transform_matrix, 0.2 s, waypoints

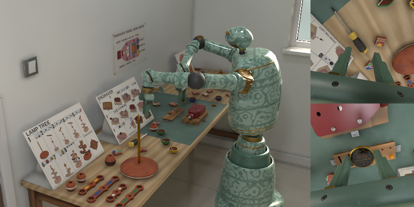R 461 -39 127, 1 0 -100, 27 96 0, 47. L 605 365 185, 7 11 -99, -47 88 6, 43. Base. Camera 117 2371 1079, 20 -91 -38, -98 -21 1
right matrix: -0.964 0.266 0.011 0.461 0.266 0.964 -0.001 -0.039 -0.010 0.002 -1.000 0.127; gripper: 0.047
left matrix: -0.882 -0.466 0.074 0.605 -0.457 0.883 0.105 0.365 -0.115 0.059 -0.992 0.185; gripper: 0.043
base: 0.000 0.000 0.000

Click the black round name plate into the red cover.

right matrix: -0.964 0.266 0.002 0.412 0.266 0.964 -0.002 -0.039 -0.003 -0.002 -1.000 0.122; gripper: 0.044
left matrix: -0.978 -0.194 0.081 0.587 -0.184 0.976 0.115 0.361 -0.101 0.097 -0.990 0.207
